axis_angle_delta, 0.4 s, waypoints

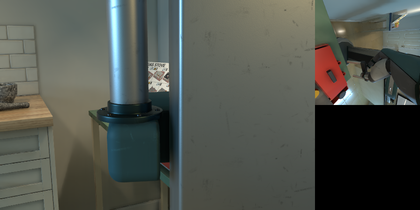R 402 -121 196, -8 64 -77, -87 -42 -26, 1, tips 16 36 124, 16 58 125, 7 45 63. Base. Camera -496 174 383, 98 -9 -19, -9 -100 -1

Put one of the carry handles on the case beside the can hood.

position: 0.2 4.3 -5.3; rotation: -0.51 0.81 -0.28 18.2; gripper: 0.0; thumb: 0.1 1.0 -0.3; index: 0.1 -0.9 -0.3; middle: 0.0 -0.1 0.0
base: 0.0 0.0 0.0
